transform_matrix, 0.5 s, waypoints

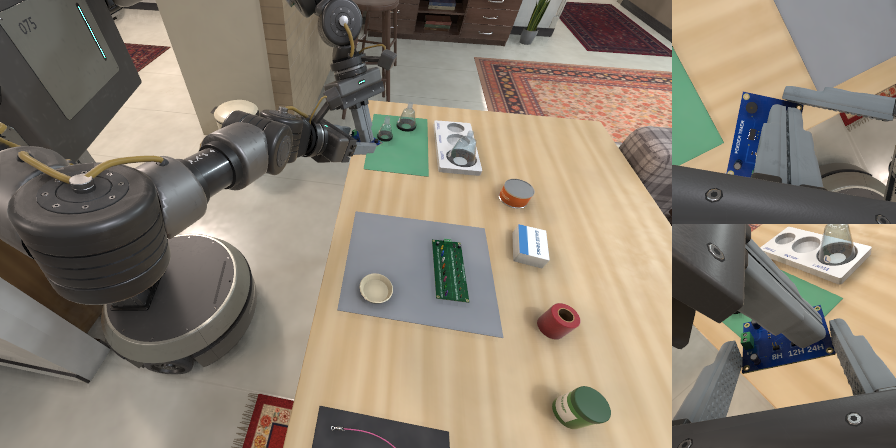R 666 -52 142, 69 58 -43, 64 -77 0, 69. L 684 -58 154, 28 -33 -90, -76 -65 0, 0. Camera 608 -630 536, 2 65 -76, 100 -2 1
right matrix: 0.329 0.643 0.691 0.666 0.274 -0.766 0.582 -0.052 0.904 -0.002 -0.428 0.142; gripper: 0.069
left matrix: 0.586 -0.760 0.281 0.684 -0.685 -0.649 -0.331 -0.058 0.434 0.002 -0.901 0.154; gripper: 0.000

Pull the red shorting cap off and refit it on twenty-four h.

right matrix: 0.324 0.644 0.694 0.666 0.273 -0.765 0.583 -0.052 0.906 0.000 -0.423 0.143; gripper: 0.059
left matrix: 0.589 -0.760 0.275 0.683 -0.685 -0.650 -0.329 -0.059 0.429 0.005 -0.903 0.152; gripper: 0.013
